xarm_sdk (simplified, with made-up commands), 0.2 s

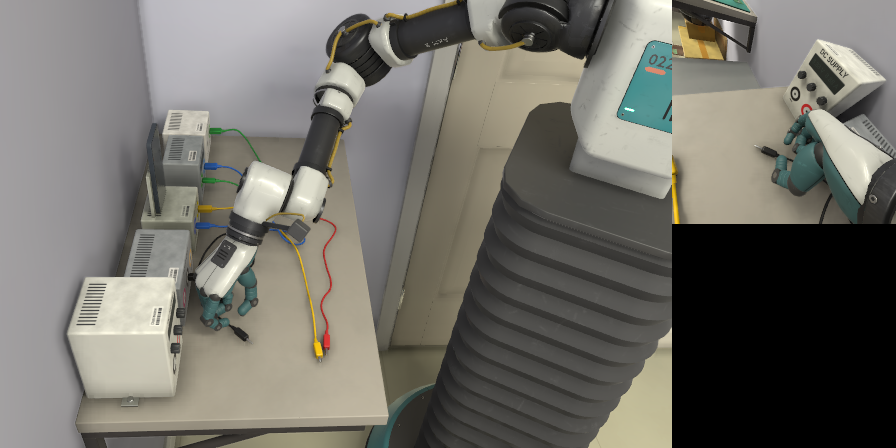R 342 -477 25, 6 18 -98, 95 -33 0, 9, tips 18 30 106, 18 64 108, 6 43 74, -10 40 66, -21 39 59. Base. Camera 869 -117 786, -71 -27 -65, -43 90 9
arm.set_servo_cartesian([341.9, -476.7, 25.3, -179.9, -11.1, 70.9])
arm.set_gripper_position(81)
arm.move_thumb(17.7, 29.6, 106.4)
arm.move_index(17.5, 64.3, 108.0)
arm.move_middle(6.2, 43.4, 73.7)
arm.move_ring(-9.7, 40.4, 65.9)
arm.move_little(-21.4, 39.2, 59.3)
base.move(0.0, 0.0, 0.0)

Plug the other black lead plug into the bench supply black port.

arm.set_servo_cartesian([341.1, -479.3, 17.3, -179.9, -11.2, 72.4])
arm.set_gripper_position(82)
arm.move_thumb(17.7, 29.6, 106.9)
arm.move_index(17.3, 64.0, 108.0)
arm.move_middle(6.7, 43.9, 73.3)
arm.move_ring(-9.7, 40.4, 65.8)
arm.move_little(-21.3, 39.2, 59.3)
base.move(0.2, -0.1, 0.0)
